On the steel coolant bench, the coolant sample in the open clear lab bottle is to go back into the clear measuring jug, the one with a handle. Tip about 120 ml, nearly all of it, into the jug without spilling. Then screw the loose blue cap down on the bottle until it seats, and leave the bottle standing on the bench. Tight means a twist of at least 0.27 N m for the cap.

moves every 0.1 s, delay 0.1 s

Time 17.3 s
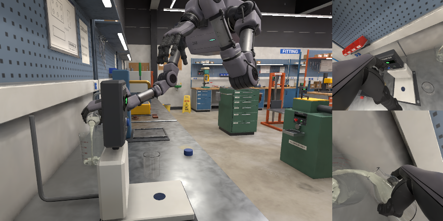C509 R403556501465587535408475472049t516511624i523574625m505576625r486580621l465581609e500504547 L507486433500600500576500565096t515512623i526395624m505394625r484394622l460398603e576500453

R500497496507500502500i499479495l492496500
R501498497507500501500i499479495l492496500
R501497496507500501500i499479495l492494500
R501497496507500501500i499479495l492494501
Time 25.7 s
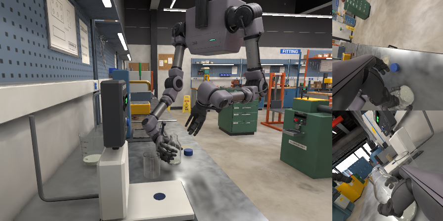C509 R512587477585528455454498411049t515511624i523573625m505576625r486580621l465581608e510511559 L531567486455588485482475405071t515496625i524410626m505410625r485409622l463410609e613514508

Ri500480495l491494500 L501508520511472489500
Ri500480495l491493501 L500508520511472489500
Ri500480495l491493501 L499509520510472490500
Rt500539491i500480495l491493501 L497509520510472489500
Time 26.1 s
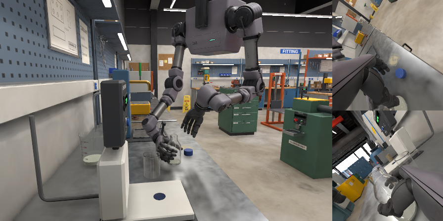C509 R512587477585528455454498411049t515511624i523573625m505576625r486580621l465581608e510511559 L532571495476596486521490403071t515496625i524410626m505410625r485409622l463410609e612513515

Ri500480495l491494501 L495509520511472489500
Ri500480495l491494501 L494509519510473490500
Ri500480495l491494500 L494509516509477492500
Ri500480495l491494500 L494507513507481493500
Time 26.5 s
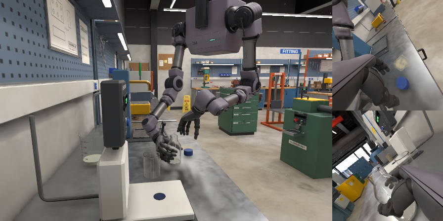C509 R512587477585528455454498411049t515511624i523573625m505576625r486581621l465582608e510511559 L530575503494600495555499417071t515496625i524410626m505410625r485409622l463410609e610512522

Ri500480495l491494500 L495505509505486495500
Rt501539491i500480495l491494501 L496504507504490497500
Ri500480495l491493501 L498502503502495499500
Ri500480495l491493501 L500500501
